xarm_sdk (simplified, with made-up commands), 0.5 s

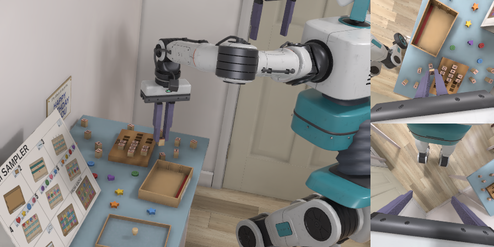R 372 20 295, 0 0 -100, 0 100 0, 128. L 258 498 74, 0 -1 -100, 26 96 -1, 16. Base. Camera -838 1317 817, 69 -57 -45, -58 -80 12
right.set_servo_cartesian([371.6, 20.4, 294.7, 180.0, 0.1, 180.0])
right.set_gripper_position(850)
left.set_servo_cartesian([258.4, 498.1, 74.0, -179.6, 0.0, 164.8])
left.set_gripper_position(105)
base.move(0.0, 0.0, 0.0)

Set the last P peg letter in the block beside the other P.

right.set_servo_cartesian([371.7, 20.3, 294.5, 180.0, 0.0, 180.0])
left.set_servo_cartesian([349.4, 556.0, 73.0, -180.2, 0.1, 137.5])
left.set_gripper_position(0)
base.move(-0.1, -0.1, 0.0)
